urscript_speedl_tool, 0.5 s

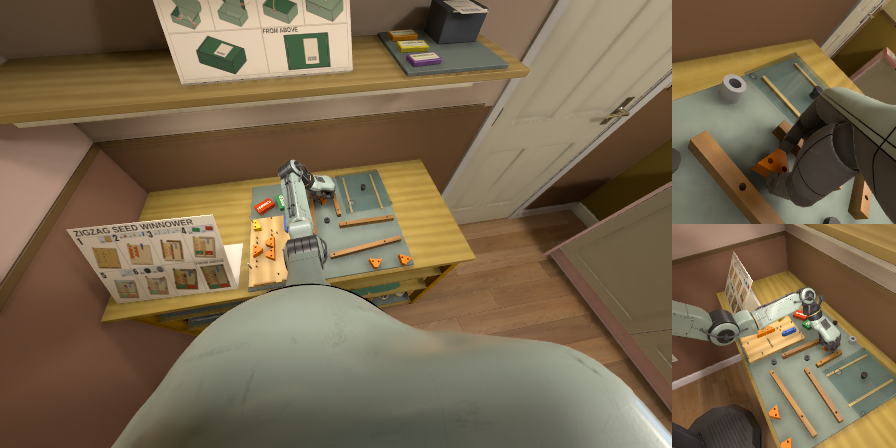R -59 791 662, 0 100 1, 89 0 45, 15, tips 19 32 148, 20 80 150, 8 52 83, -13 48 74. Base. Head -20 57. Camera 830, 0 84 55, 100 0 0

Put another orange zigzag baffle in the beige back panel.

speedl(in_tool([0.000, -0.002, -0.043, 0.00, 0.00, -0.02]), a=5)
rq_move(254)
set_thumb([0.000, 0.000, 0.000])
set_index([0.000, 0.000, 0.000])
set_middle([0.000, 0.000, -0.010])
set_ring([0.000, 0.003, -0.008])
set_base([0.000, 0.000, 0.000])
set_head([0.00, 0.00])
